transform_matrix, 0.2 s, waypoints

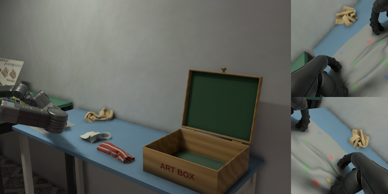R 537 -72 16, -1 0 -100, 100 5 -1, 55, tips 15 15 126, 23 86 127, 6 84 125, -10 40 62, -21 39 56. L 556 124 16, 0 0 -100, -97 23 0, 53, tips 15 -18 125, 24 -88 127, 6 -83 125, -10 -40 62, -21 -39 56. Base. Camera -429 -1535 615, 75 62 -25, 64 -77 -1
right matrix: -0.050 0.999 -0.007 0.537 0.999 0.050 0.000 -0.072 0.001 -0.007 -1.000 0.016; gripper: 0.055; thumb: 0.015 0.015 0.126; index: 0.023 0.086 0.127; middle: 0.006 0.084 0.125; ring: -0.010 0.040 0.062; little: -0.021 0.039 0.056
left matrix: -0.228 -0.974 -0.005 0.556 -0.974 0.228 0.001 0.124 0.000 0.005 -1.000 0.016; gripper: 0.053; thumb: 0.015 -0.018 0.125; index: 0.024 -0.088 0.127; middle: 0.006 -0.083 0.125; ring: -0.010 -0.040 0.062; little: -0.021 -0.039 0.056
base: 0.000 0.000 0.000

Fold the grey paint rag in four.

right matrix: -0.050 0.999 -0.009 0.535 0.999 0.050 0.000 -0.073 0.001 -0.009 -1.000 0.011; gripper: 0.036; thumb: 0.016 0.027 0.123; index: 0.023 0.077 0.125; middle: 0.006 0.076 0.124; ring: -0.010 0.040 0.059; little: -0.020 0.039 0.054
left matrix: -0.227 -0.974 -0.011 0.554 -0.974 0.227 0.005 0.125 -0.002 0.012 -1.000 0.011; gripper: 0.032; thumb: 0.016 -0.030 0.122; index: 0.023 -0.075 0.125; middle: 0.006 -0.073 0.124; ring: -0.010 -0.040 0.059; little: -0.020 -0.039 0.054
